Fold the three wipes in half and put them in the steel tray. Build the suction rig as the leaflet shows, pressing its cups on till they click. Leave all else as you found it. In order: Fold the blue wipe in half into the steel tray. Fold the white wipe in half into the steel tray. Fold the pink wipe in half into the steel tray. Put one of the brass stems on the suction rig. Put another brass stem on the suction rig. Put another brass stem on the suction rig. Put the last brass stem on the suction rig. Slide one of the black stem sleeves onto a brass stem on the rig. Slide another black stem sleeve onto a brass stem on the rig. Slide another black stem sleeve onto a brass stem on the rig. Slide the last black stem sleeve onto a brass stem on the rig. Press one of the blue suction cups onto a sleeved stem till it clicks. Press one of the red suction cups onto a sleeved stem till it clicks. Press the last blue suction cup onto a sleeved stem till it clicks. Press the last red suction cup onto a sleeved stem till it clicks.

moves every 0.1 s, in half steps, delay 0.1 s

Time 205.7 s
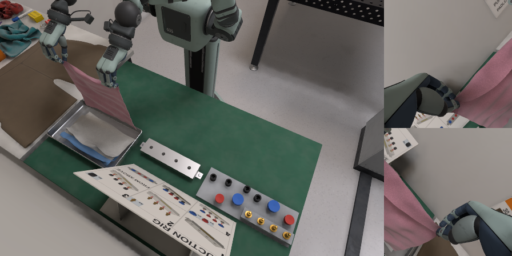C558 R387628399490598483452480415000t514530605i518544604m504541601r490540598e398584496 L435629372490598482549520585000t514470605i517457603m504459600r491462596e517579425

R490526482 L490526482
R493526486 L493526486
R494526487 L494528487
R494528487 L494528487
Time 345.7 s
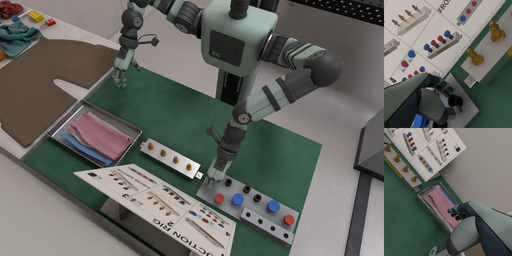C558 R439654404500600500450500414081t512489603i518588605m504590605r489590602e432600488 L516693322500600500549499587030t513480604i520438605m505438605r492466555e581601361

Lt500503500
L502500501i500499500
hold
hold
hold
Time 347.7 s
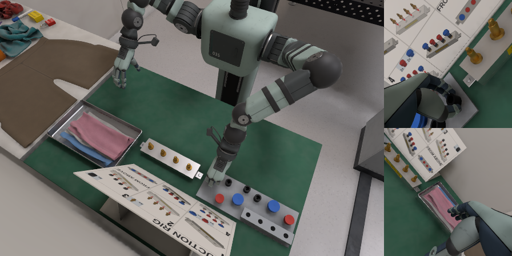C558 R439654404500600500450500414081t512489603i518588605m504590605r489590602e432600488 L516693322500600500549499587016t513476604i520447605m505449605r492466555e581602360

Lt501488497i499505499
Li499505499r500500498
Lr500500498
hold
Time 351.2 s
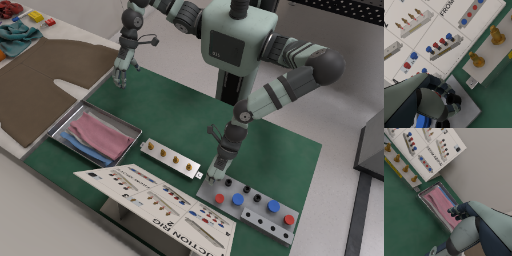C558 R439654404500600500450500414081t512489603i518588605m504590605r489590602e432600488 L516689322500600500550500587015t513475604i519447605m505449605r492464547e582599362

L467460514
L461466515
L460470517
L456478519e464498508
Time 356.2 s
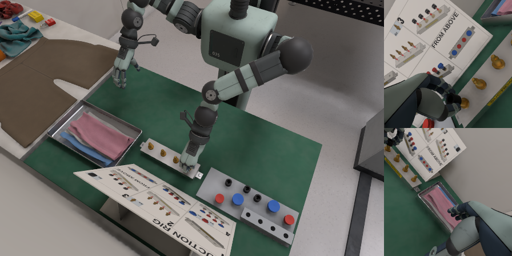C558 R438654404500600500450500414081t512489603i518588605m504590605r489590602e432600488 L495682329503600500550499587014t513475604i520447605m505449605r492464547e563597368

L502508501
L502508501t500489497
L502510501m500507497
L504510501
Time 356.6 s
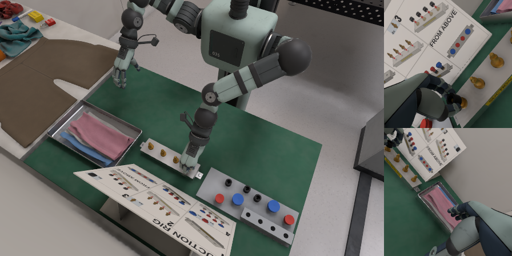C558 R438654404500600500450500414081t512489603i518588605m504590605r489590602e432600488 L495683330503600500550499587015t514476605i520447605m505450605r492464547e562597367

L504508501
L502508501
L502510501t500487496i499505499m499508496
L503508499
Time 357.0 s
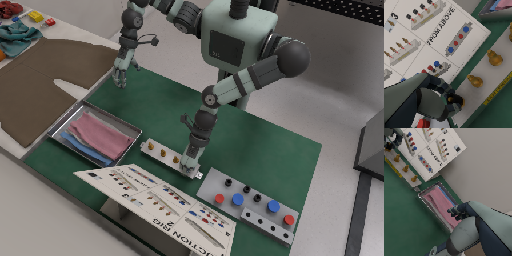C558 R438654404500600500450500414081t512489603i518588605m504590605r489590602e432600488 L495686330503600500550499587015t514476604i520447605m505449605r492464547e562599367

L503506499
L502504501t500486496
L502504501
Lt499488497m500507497
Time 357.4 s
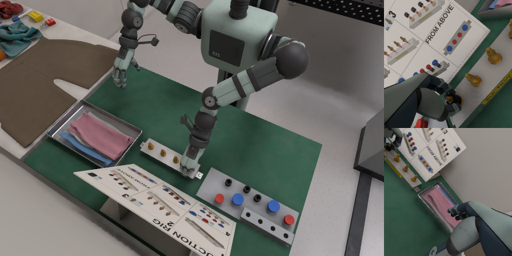C558 R438654404500600500450500414081t512489603i518588605m504590605r489590602e432600488 L495687329503600500550499587015t513476604i520447605m504450605r492464547e561599366

hold
Lt500486495i499506498m500508496
Lt500483495m500509496
L503502502i499506498
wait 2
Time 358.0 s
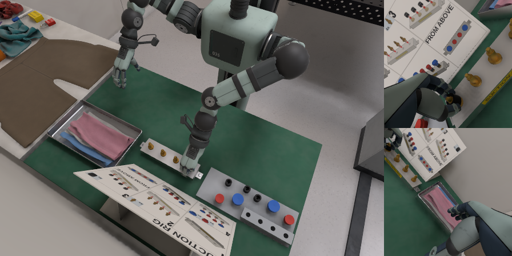C558 R438654404500600500450500414081t512489603i518588605m504590605r489590602e432600488 L495687330503600500550499587015t513476605i520447605m505449605r492464547e561600366

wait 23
Lt500486496i499505499m500507497
Lt500495499i500502500m500503499
Lt500501500i500499500m500499500
hold
Lt500501500i500499500m500499500
Lt500501500i500499500m500499500
Lt500502500i500497500m500497500
Lt500506500i500494500m500491500r500501502
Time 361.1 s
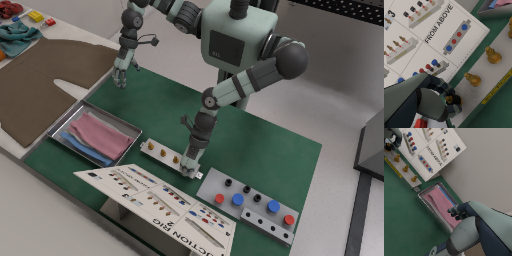C558 R438654404500600500450500414081t512489603i518588605m504590605r489590602e432600488 L495688330503600500550499587019t513478605i520445605m505448605r492464547e561600366

Lt500507500i500492500m500490500r500501504
Lt500505500i500495500r500502505
Lr500501505
Lm501499500r500501504
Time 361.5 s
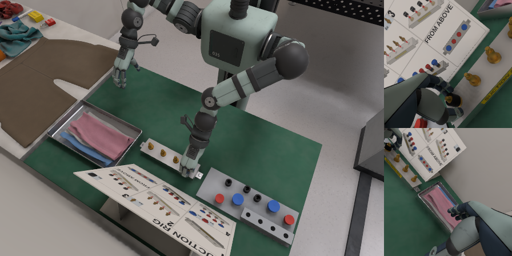C558 R438654404500600500450500414081t512489603i518588605m504590605r489590602e432600488 L495688330503600500550499587033t513484605i520438605m505438605r492466551e561600366

Lr500500503
hold
Lr500500501
L502488501
L504472501
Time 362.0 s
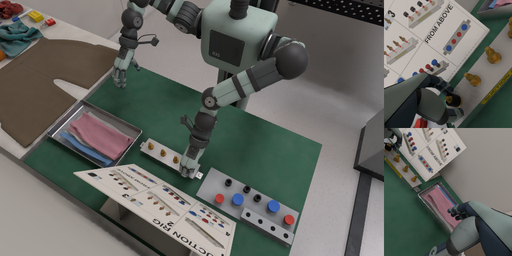C558 R438654404500600500450500414081t512489603i518588605m504590605r489590602e432600488 L495688330503600500550499587034t513484605i520438605m506437605r492466555e561600366

L516458494499500502500
L530452486499500504500
L543466482
L552486479
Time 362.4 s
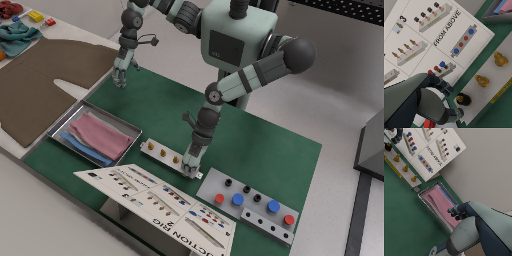C558 R438654404500600500450500414081t512489603i518588605m504590605r489590602e432600488 L498680328501600499550500587034t513484605i520438605m506437605r492466555e567595367

L561500480
L566504479
L570506481e564510487
L571508482
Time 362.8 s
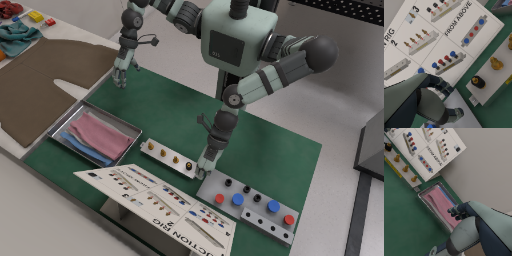C558 R438654404500600500450500414081t512489603i518588605m504590605r489590602e432600488 L510679324501600500550500587034t513484605i520438605m506437605r492466555e578594366

L567510482
L560514482
L547524483
L537534484
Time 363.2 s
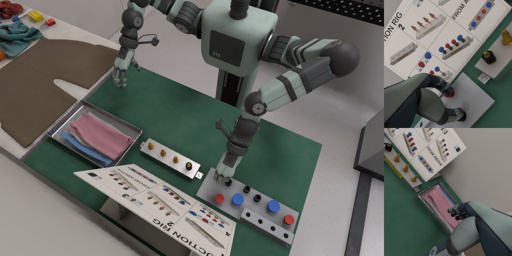C558 R439654404500600500450500414081t512489603i518588605m504590605r489590602e432600488 L524681320501600500550500587034t513484605i520438605m506437605r492466555e591597364

L525542488
L514544493
L507536497
L502524501
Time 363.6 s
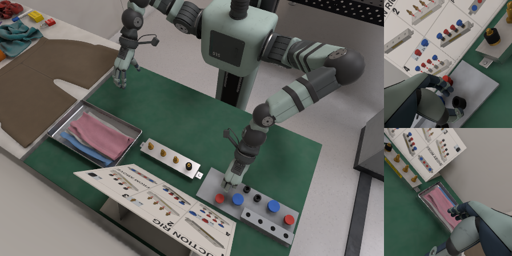C558 R439654404500600500450500414081t512489603i518588605m504590605r489590602e432600488 L530690317501600500550500587034t513484605i520438605m506437605r492466555e594601361

L501512503
hold
L502500501
hold
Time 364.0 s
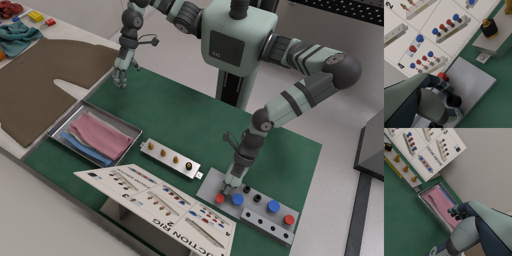C558 R439654404500600500450500414081t512489603i518588605m504590605r489590602e432600488 L530694317501600500550500587034t513484605i520438605m506437605r492466555e594603360

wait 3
Lt500497500i500502500m500502500
Lt500494500i500505500m500505500
hold
Lt500495500i500505500m500505500
Lt500495500i500505500m500505500
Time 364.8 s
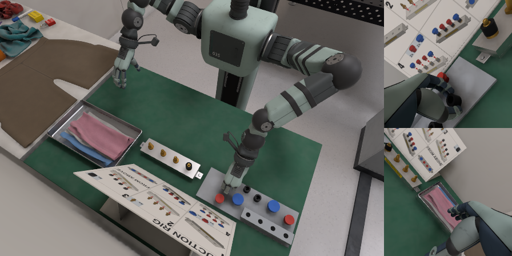C558 R439654404500600500450500414081t512489603i518588605m504590605r489590602e432600488 L530694317501600500550500587026t513480605i520442605m506441605r492466555e594603360

Lt500495500i500505500m500505500
Lt500495500i500505500m500505500
Lt500501500i500501500m500505500
Lt500494498i500503499m500502499
Lt501487496i499505498m499504498r500500498
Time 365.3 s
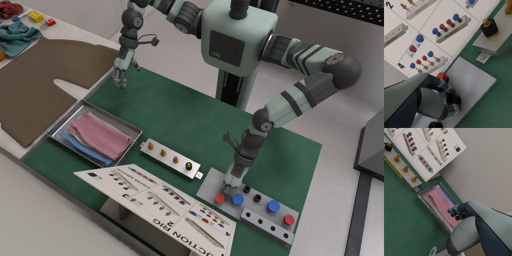C558 R439654404500600500450500414081t512489603i518588605m504590605r489590602e432600488 L530693317501600500550500587018t513477605i520446606m506447606r492466555e594603360

Lt501483495i499506498m499504497
Lt501487496r500500497
Lt501488497m500505498
Li499507498r500500498
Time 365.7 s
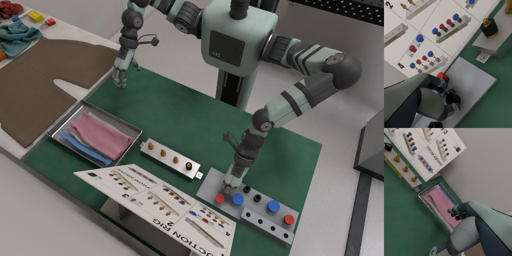C558 R439654404500600500450500414081t512489603i518588605m504590605r489590602e432600488 L530694317501600500550500587015t512474604i520446605m505447605r492466553e594603360

Lr500500498
hold
Lr500500498
hold
Lr500500498
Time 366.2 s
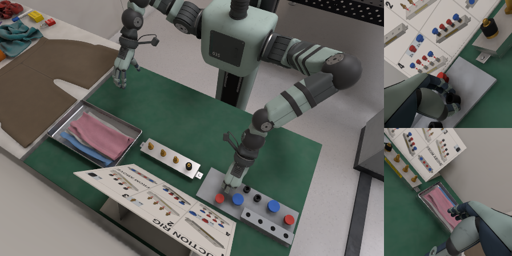C558 R439654404500600500450500414081t512489603i518588605m504590605r489590602e432600488 L530694317501600500550500587015t512474604i520447605m505447605r492466550e594603360

hold
L502488501
L501474503r500499499
L493460507
L482448512
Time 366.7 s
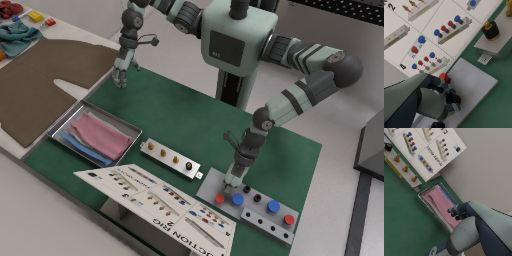C558 R439654404500600500450500414081t512489603i518588605m504590605r489590602e432600488 L530691317500600500550500587015t512474604i520447605m505447605r492466548e594602361

L470448516
L461458520t502489497r499499499
L454470520
L446476520e457492503
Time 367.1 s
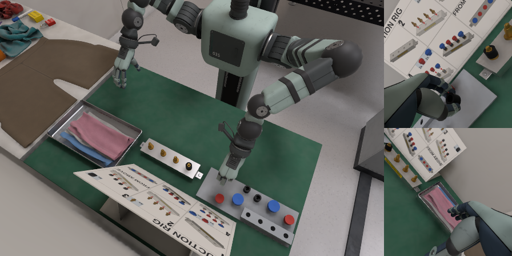C558 R439654404500600500450500414081t512489603i518588605m504590605r489590602e432600488 L524681320501600500550500587015t512474604i520447605m505447605r492465548e591596364

L441480521e451496502
L438484522501500503500e443494506
L437488523e441496509
L440494525e444500509
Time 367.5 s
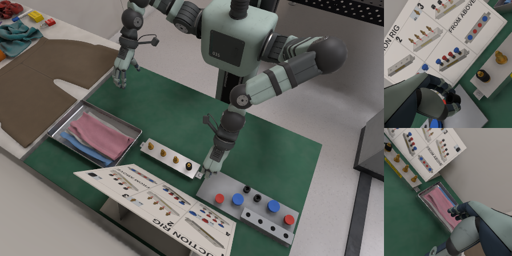C558 R439654404500600500450500414081t512489603i518588605m504590605r489590602e432600488 L511677324500600500550500587015t513475604i520447605m505447605r491464547e580594366

L442496527e444504509
L444498528
L444498530
L444498530
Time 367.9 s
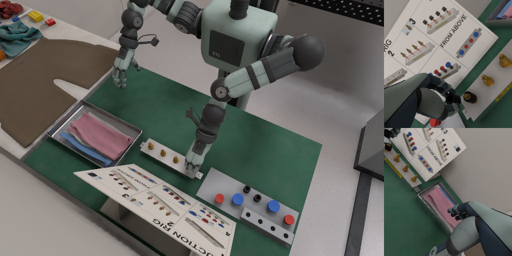C558 R438654404500600500450500414081t512489603i518588605m504590605r489590602e432600488 L498676329500600500550500587015t513475604i520447605m505447605r491464547e568594368

L450502529
L458506528
L470508521
L481508514
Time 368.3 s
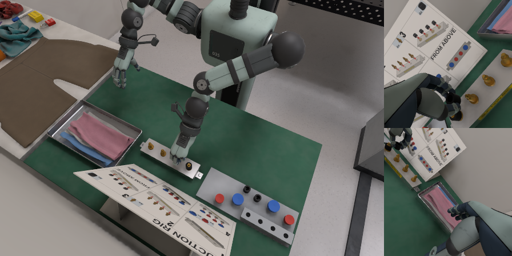C558 R438654404500600500450500414081t512489603i518588605m504590605r489590602e432600488 L486677335500600500550500587015t513475604i520447605m505447605r491464547e557595371

L490506508
hold
hold
hold
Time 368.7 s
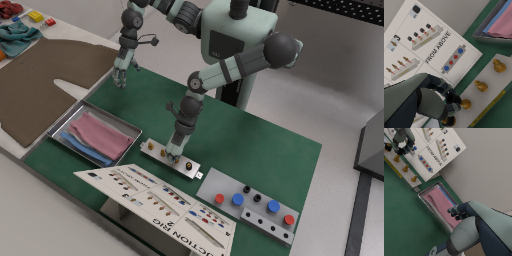C558 R438654404500600500450500414081t512489603i518588605m504590605r489590602e432600488 L483678337500600500550500587015t513475604i520447605m505447605r491464547e554596372

hold
hold
L504498501
hold
hold
L503498499
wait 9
Lt501489497i498508498r500499500
hold
hold
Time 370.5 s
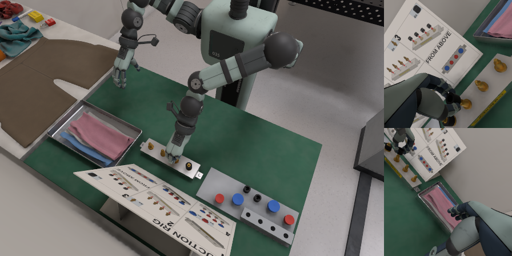C558 R438654404500600500450500414081t512489603i518588605m504590605r489590602e432600488 L483678337500600500550500587015t513475604i520447605m505447605r491464547e554596372

hold
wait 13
L503500502
L503502502
L503504502
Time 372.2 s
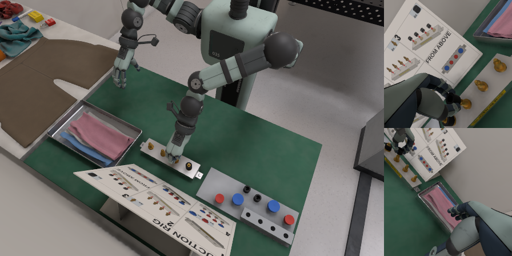C558 R438654404500600500450500414081t512489603i518588605m504590605r489590602e432600488 L483678337500600500550500587015t513475605i520447605m505447605r491463547e554596372

L502508501501500503500
L502510501
L504510501
L504508501
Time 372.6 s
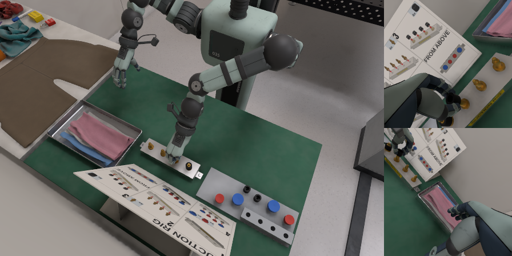C558 R438654404500600500450500414081t512489603i518588605m504590605r489590602e432600488 L483680337499600500550500587015t513475605i520447605m505447605r491463547e554597371

L503508499
L503508499
L502508501
L502510501
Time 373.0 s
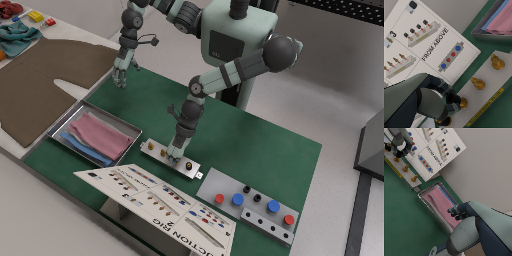C558 R438654404500600500450500414081t512489603i518588605m504590605r489590602e432600488 L483682337499600500550501587015t513475605i520447605m505447605r491463547e554598371

L503510499t500489496
L504508501
L503508502
L502508501
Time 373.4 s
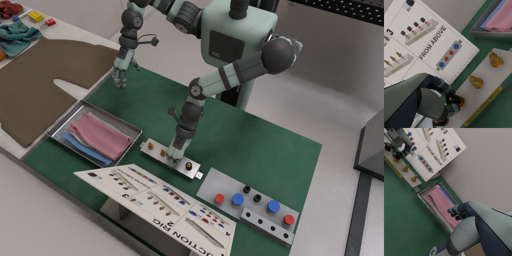C558 R438654404500600500450500414081t512489603i518588605m504590605r489590602e432600488 L483685337499600500550500587015t512475604i520447605m505447605r491463547e553599370

L502510501
L502508501
L502506501
L502504501
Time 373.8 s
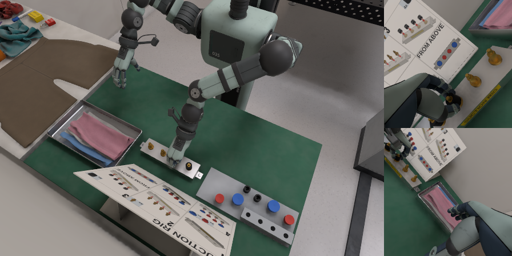C558 R438654404500600500450500414081t512489603i518588605m504590605r489590602e432600488 L483687337499600500550500587015t511475604i520447605m505447605r491463547e553600370

L503504502
hold
hold
L503502499t503486496i498508497
Lt503485496i498509497m500506498
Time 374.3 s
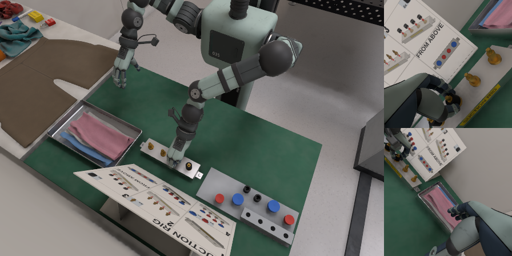C558 R438654404500600500450500414081t512489603i518588605m504590605r489590602e432600488 L483687337499600500550501587015t511475604i520447605m505447605r491463547e553601370

Lt503483495i498510496
hold
hold
Li499509497m500506498
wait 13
Lt503487496i499508497m500505498
Lt501495499i499503499m500502499
Lt500501500i500499500m500499500
hold
Lt500501500i500499500m500499500
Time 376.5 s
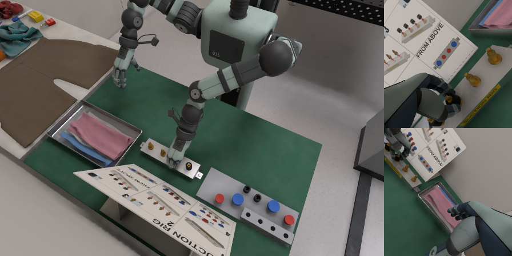C558 R438654404500600500450500414081t512489603i518588605m504590605r489590602e432600488 L483687337499600500550501587018t512477604i520446605m505446605r491463547e553601370

Li500499500m500499500
Lt500502500i500497500m500497500
Lt500506500i500493500m500492500r500501502
Lt501508500i500492500m500492500r500501504
Lt501506500i500494500r500501504
Lt501503500r500501505
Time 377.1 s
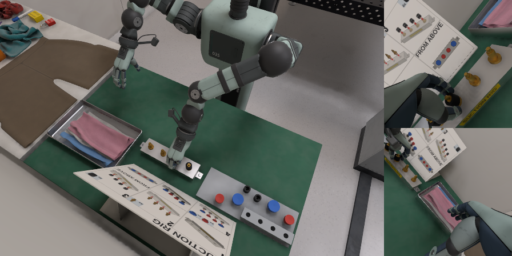C558 R438654404500600500450500414081t512489603i518588605m504590605r489590602e432600488 L483688337499600500550500587029t512481604i520440605m505440605r491464548e552601370

Lr500501504
Lr501501504
hold
hold
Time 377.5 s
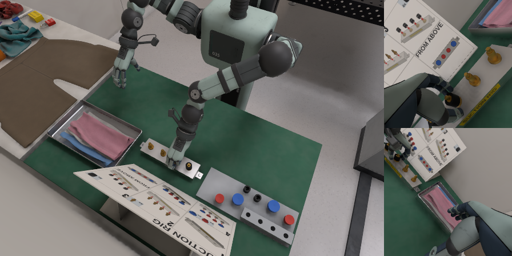C558 R438654404500600500450500414081t512489603i518588605m504590605r489590602e432600488 L483688337499600500550500587035t513485604i520437605m505437605r492466554e552601370

L503486502
L504470501
L516458494501500498500
L533452486499500497500
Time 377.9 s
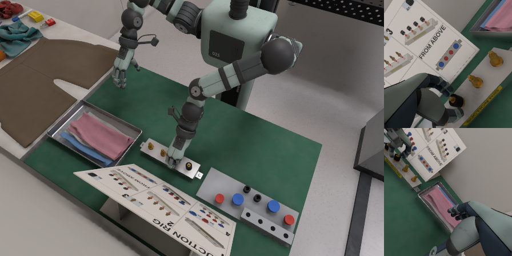C558 R438654404500600500450500414081t512489603i518588605m504590605r489590602e432600488 L483684337499600500550500587035t513485604i520437605m505437605r492466555e553599370

L548466479
L555486474
L562496471e552500479
L566498469e558502478
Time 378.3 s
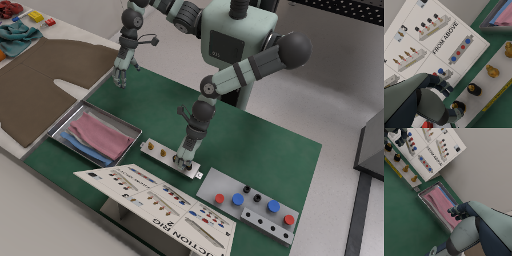C558 R438654404500600500450500414081t512489603i518588605m504590605r489590602e432600488 L494678332500600500550500587035t513485604i520437605m505437605r492466555e562595370

L566498469
L565498471
L567500470
L569500471
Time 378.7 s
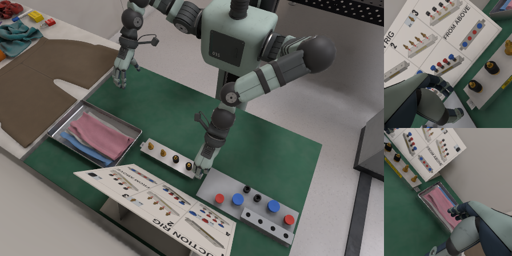C558 R438654404500600500450500414081t512489603i518588605m504590605r489590602e432600488 L508678325500600500550500587035t513485604i520437605m505437605r492466555e575594366

L570502469
L571502468
L571502468
L571502468
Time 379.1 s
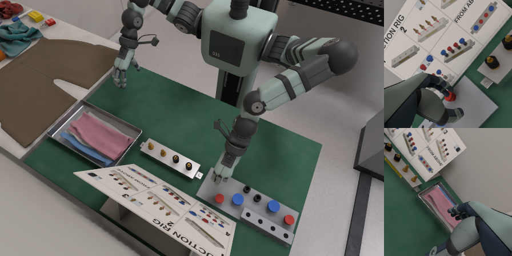C558 R439654404500600500450500414081t512489603i518588605m504590605r489590602e432600488 L523679318500600500550500587035t513485604i520437605m505437605r492466555e589595365

L570504469e555518496
L567504470e552520498
L565506471e546520499
L560506475e540518500
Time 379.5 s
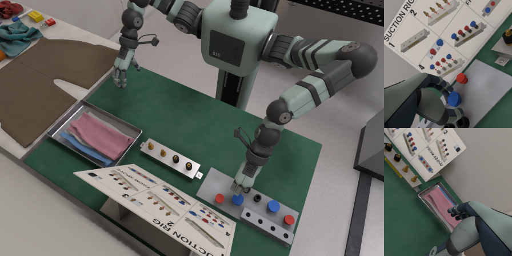C558 R439654404500600500450500414081t512489603i518588605m504590605r489590602e432600488 L537680311500600500550500587035t513485604i520437605m505437605r492466555e602599365

L554508476e533518500
L549510477e529518500
L543516478e521520497
L538526482e516522494
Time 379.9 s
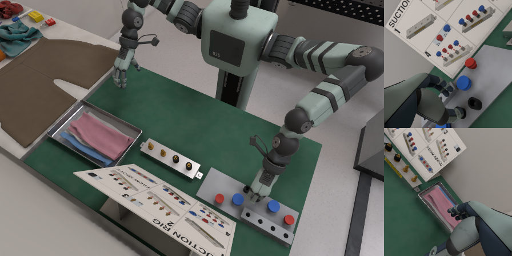C558 R439654404500600500450500414081t512489603i518588605m504590605r489590602e432600488 L548682306500600500550500587035t513485604i520437605m505437605r492466555e611602365

L528540487501498498500e508524488
L514546493
L507540497498500499500
L502528501
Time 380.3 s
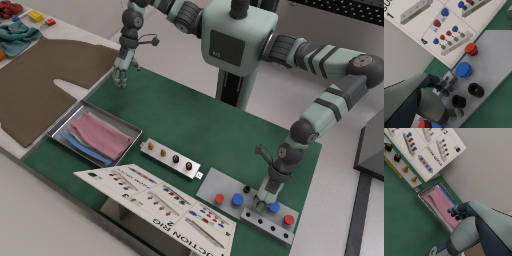C558 R439654404500600500450500414081t512489603i518588605m504590605r489590602e432600488 L553691303500600501549499587035t513485604i520437605m505437605r492466555e613607364

L501514503
hold
hold
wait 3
L498498503
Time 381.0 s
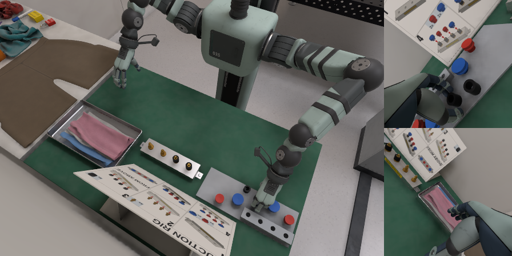C558 R439654404500600500450500414081t512489603i518588605m504590605r489590602e432600488 L553694303500600500550500587035t513485604i520437605m505437605r492466555e613609363

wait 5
Lt500499500
Lt500496500i500503500m500503500
Lt500495500i500504500m500504500
Lt500495500i500504500
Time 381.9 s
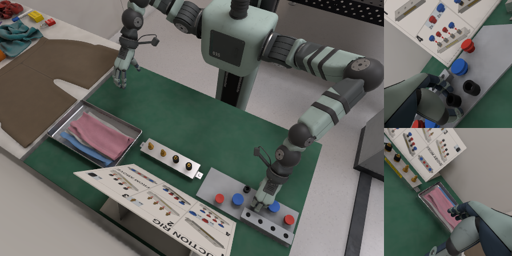C558 R439654404500600500450500414081t512489603i518588605m504590605r489590602e432600488 L553694303500600500550500587034t513484604i520437605m505438605r492466555e612609362

Lt500496500i500504500m500504500
Lt500496500i500504500m500504500
Lt500496500i500504500m500504500
Lt500496500i500504500m500504500
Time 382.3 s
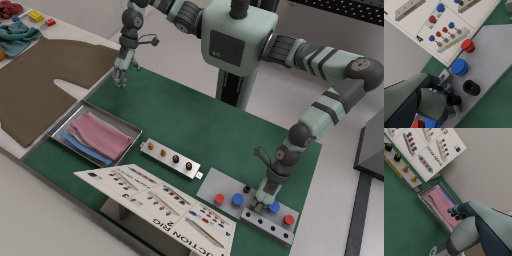C558 R439654404500600500450500414081t512489603i518588605m504590605r489590602e432600488 L553694303500600500550500587023t513478604i520443605m505443605r492466555e612609362

Lt500496500i500504500m500504500
Lt500501500i500499500m500504500
Li500499500m501504500
Lt500499500i500501500m501500500
